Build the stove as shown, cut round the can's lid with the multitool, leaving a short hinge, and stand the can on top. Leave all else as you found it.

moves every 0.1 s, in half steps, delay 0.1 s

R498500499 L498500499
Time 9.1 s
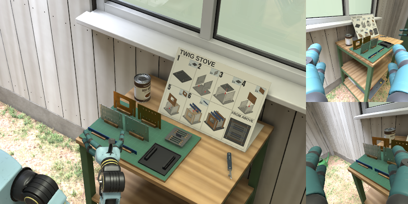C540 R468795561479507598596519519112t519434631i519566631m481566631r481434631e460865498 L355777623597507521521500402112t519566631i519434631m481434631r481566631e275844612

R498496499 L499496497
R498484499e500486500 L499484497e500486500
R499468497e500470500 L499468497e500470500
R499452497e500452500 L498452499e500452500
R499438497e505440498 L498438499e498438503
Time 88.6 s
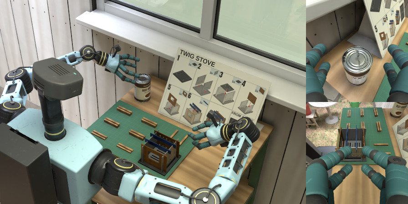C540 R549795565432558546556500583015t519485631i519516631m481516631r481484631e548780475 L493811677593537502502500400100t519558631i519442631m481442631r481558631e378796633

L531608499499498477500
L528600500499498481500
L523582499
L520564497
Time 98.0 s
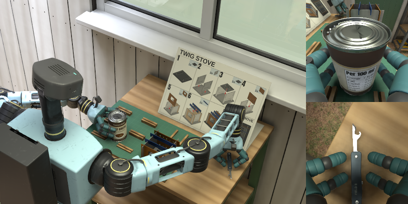C540 R586845572497591458400500508028t519478609i519522609m481522608r481478608e546786532 L476829611584526452451500413064t519539631i519459631m481458631r481542631e355808621

hold
Rt500505500i500495500m500496501r500509501
Rm500491501
Rt500505500i500495500m500496501r500504501
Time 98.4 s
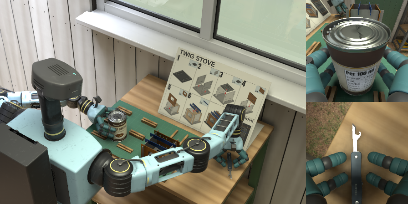C540 R586845572497591458400500508024t519480609i519521609m481521608r481481608e546786532 L476829611584526452450500413064t519539631i519459631m481458631r481541631e355809621

Rt500505500i500495500m500496501r500504501
Rt500505500i500495500m500501501r500498501
Rt500501499i500498499m500499500r500501500
Rt500502497i500495496m500494497r500506497
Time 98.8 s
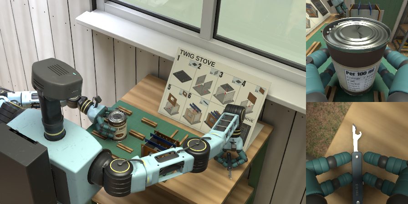C540 R586846572497591458400500508013t519486609i519515609m481516608r481485608e546786532 L476829611584526452450500413064t519539631i519459631m481458631r481541631e355809621

Rt500505495i500491493m500489494r500511494
Rt500506495i500490492m500488493r500512493
Ri500492494r500511493
Rt500502499i500497498r500510494
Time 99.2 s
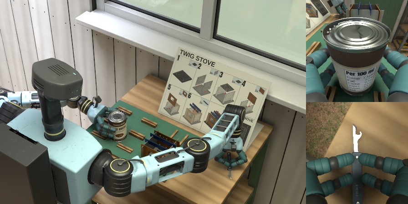C540 R586846572497591458400500508000t519491605i519507603m481514607r481487607e546786532 L476829611584526452450500413064t519539631i519459631m481458631r481541631e355808621

Rt500499500i500501502m500491495r500508495
Ri500504503m500493496r500507496
Rt500498501i500504503m500494497r500506497
Rt500498501i500504503m500495498r500505498
Ri500502502
Ri500501500m500494497r500506497
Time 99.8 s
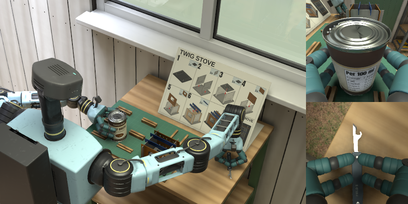C540 R586846572497591458400500508003t519490605i519508604m481514607r481487607e546786532 L476829611584526452450500413064t519539631i519459631m481458631r481541631e355808621

Rt500501500i500499499m500493497
Rt500501499i500498498m500493496r500507496
R498498499t500502499m500492496r500508496
R498486499t500501499
R498464499r500507496
R497432498i500500501m500493496
R492402502t500499501i500501501r500507496
R484380507m500494496r500506496
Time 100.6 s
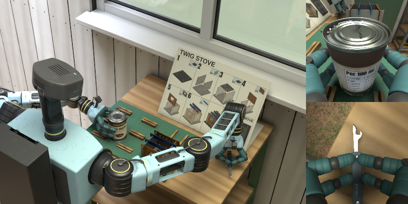C540 R586840573497591458400500508002t519490605i519508604m481515608r481487608e547782531 L476829611584526452450500413064t519539631i519459631m481458631r481542631e355808621

R477366512i500502501e495434504
R471360515m500494497e488410514
R465356517t500499500e476390518
R461356519500500500500e465386526
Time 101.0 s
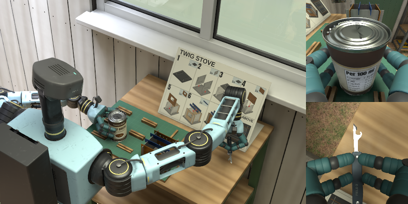C540 R583820575497591458400500508004t519489606i519510605m481515608r481487608e546770532 L476829611584526452450500413064t519539631i519459631m481458631r481542631e355808621

R446366527504500500500e462394518
R423390534509502500500t500501500i500499500m500493496e470416504
R396424542515500502500t500501499i500499499m500493495r500507495e484436484
R377460547520500502500i500498499m500492495
